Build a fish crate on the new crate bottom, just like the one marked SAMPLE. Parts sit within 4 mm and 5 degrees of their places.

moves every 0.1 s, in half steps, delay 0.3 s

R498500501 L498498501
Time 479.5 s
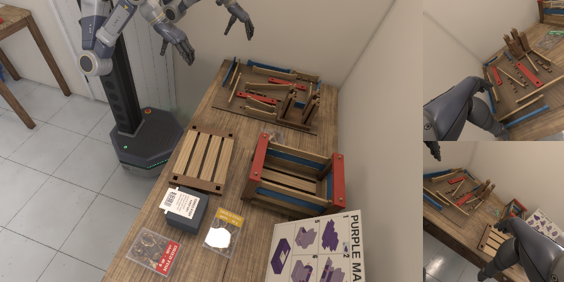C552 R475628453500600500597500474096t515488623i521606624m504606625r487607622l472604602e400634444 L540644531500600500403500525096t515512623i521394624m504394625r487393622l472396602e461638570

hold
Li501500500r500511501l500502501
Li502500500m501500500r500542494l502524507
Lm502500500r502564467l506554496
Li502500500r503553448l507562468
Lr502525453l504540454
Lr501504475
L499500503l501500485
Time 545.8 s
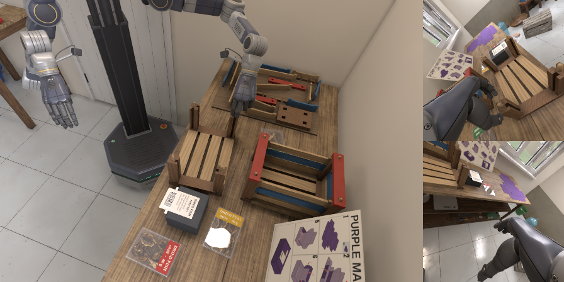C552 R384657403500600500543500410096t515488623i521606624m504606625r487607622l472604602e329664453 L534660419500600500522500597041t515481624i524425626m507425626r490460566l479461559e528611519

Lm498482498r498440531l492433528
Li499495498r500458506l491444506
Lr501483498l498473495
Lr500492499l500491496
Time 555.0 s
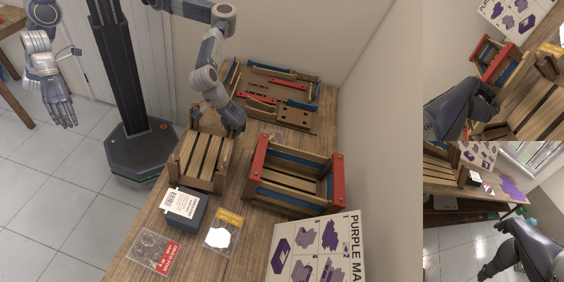C552 R384658402500600500543500410096t515488623i521606624m504606625r487607622l472604602e328664453 L528662391507598520410497543003t516463624i521443625m504446625r487449622l473448609e516600470

hold
hold
hold
hold
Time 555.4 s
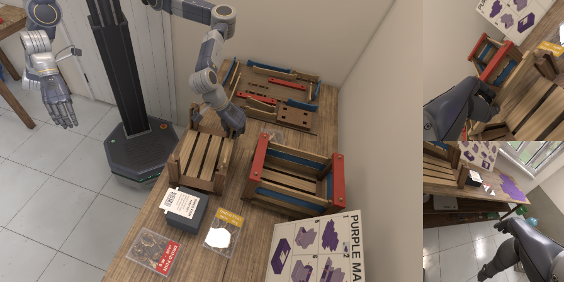C552 R384658402500600500543500410096t515488623i521606624m504606625r487607622l472604602e328664453 L528664391507598520410497543003t515463624i521443625m504446625r487449622l473448609e516601470

L499526503
L499554503e493524494
L499572503e490532491
L498578501e487538490
L498582501
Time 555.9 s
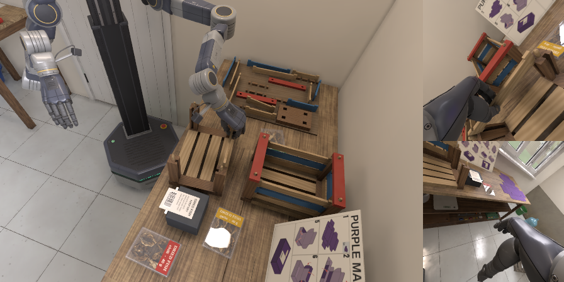C552 R384657403500600500543500410096t515488623i521606624m504606625r487607622l472604602e329664453 L528668391507598520410497543003t515463624i520443625m504446625r487449622l473448609e515604469

L499578503
L499562503
L499544503
L499522503
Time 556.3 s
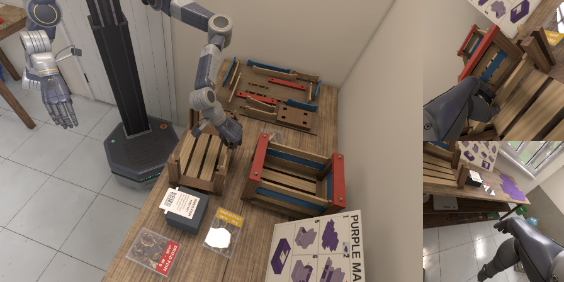C552 R384658402500600500543500410096t515488623i521606624m504606625r487607622l472604602e328664453 L528685391507598521410497543003t515463624i520443625m504446625r487449622l473448609e512613468

Lt499485494
hold
hold
Lt499492498i500505498m500502499r500501500
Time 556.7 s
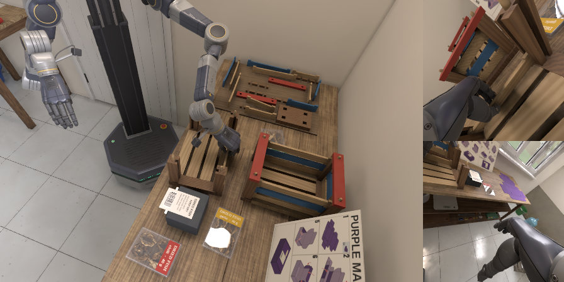C552 R384657402500600500543500410096t515488623i521606624m504606625r487607622l472604602e328664453 L528693391507598520410497543003t515463624i520443625m504446625r487449622l473448609e511616467

Lt500500501i500500501m500500501r500500501
Lt500501500i500498500m500498500r500498500l500498500
Lt500502500i500497500m500497500r500496500l500497500
Lt500503499i500496499m500496499r500496499l500495500
Lt500504500m500496500r500496500l500496500
Lt500503500m500495500r500494500l500494500
Lr500492500l500493500
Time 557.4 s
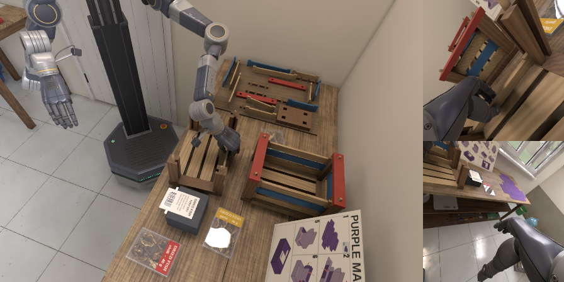C552 R384658402500600500543500410096t515488623i521606624m504606625r487607622l472604602e328664453 L528694391507598520410497543009t515465624i521440625m504443625r487446622l473445609e511616467

Ll500493500
Ll500496500
Lr500499500
hold
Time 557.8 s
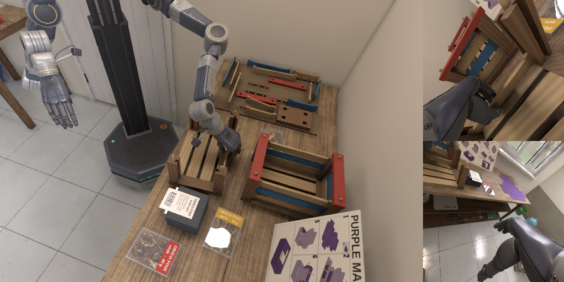C552 R384658402500600500543500410096t515488623i521606624m504606625r487607622l472604602e328664453 L528694391507598520410497543015t515468624i521438625m504438625r487438622l473437609e511616467

hold
L500470500
L500438500e512464502
L499418503e516454507
L499410503e514452503
L499408503
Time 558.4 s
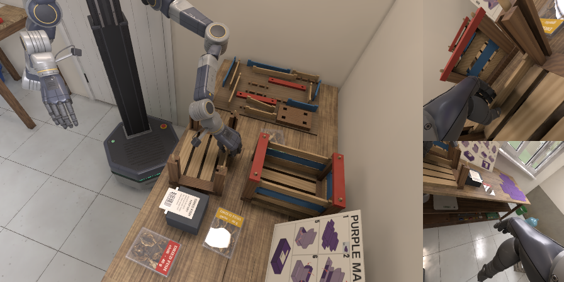C552 R384658402500600500543500410096t515488623i521606624m504606625r487607622l472604602e329664453 L528689391507598520410498543015t515468624i521438625m504438625r487437622l473436609e512613468

L500408504
L505406513500496500500
L512410530500488500500t500501500m500499500l500499500e514454518
L527434562498474501500e525462540
